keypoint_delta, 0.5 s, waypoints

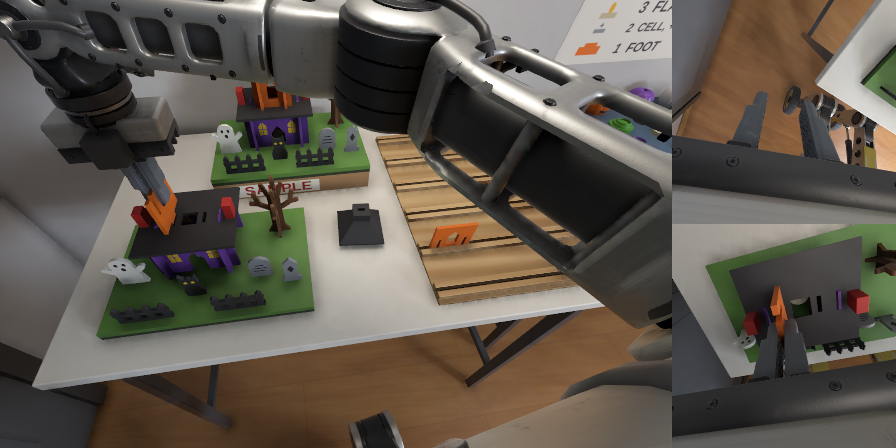R -241 290 297, 0 100 0, 99 0 14, 4. L -469 270 82, 1 100 0, 89 -1 45, 34. Base. Head -17 50. Camera 437, 0 77 64, 100 0 0

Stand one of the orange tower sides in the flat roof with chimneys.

R499509500506500501497500499 B500500500
